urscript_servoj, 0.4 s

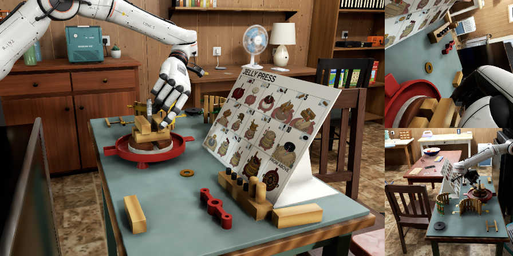R joints -5 42 70 -83 136 38, 574 -60 134, -59 7 -80, -10 -99 -1, 67, tips 21 7 177, 21 126 178, 9 64 89, -15 60 80, -31 59 72. Torso joints 401. Base. Camera 225 -959 414, 44 84 -31, 89 -46 0
servoj([-0.0849, 0.7370, 1.2149, -1.4417, 2.3804, 0.6646])
rq_move(129)
set_thumb([0.021, 0.007, 0.177])
set_index([0.021, 0.126, 0.178])
set_middle([0.009, 0.064, 0.089])
set_ring([-0.015, 0.060, 0.080])
set_little([-0.031, 0.059, 0.072])
set_torso([0.401])
set_base([0.000, 0.000, 0.0000])

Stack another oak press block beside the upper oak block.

servoj([-0.0848, 0.7372, 1.2124, -1.4457, 2.3866, 0.6574])
rq_move(128)
set_thumb([0.021, 0.005, 0.177])
set_index([0.021, 0.128, 0.178])
set_ring([-0.014, 0.059, 0.080])
set_base([0.000, 0.000, -0.0001])
